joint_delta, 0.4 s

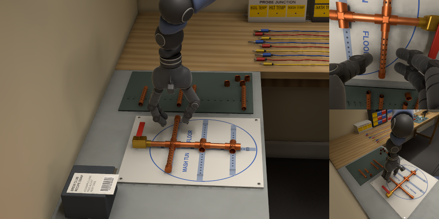R joints 113 13 -116 96 -70 19 142, 774 29 64, 1 -4 -100, 87 48 -1, 41, tips 0 -33 177, 15 31 178, -15 31 178. Torso joints 551. Base. Camera -17 1129 913, 51 -68 -52, -82 -58 -5

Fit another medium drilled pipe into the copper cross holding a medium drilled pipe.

R500500500501500499501611t500417482i500578488m500581487 B500500500
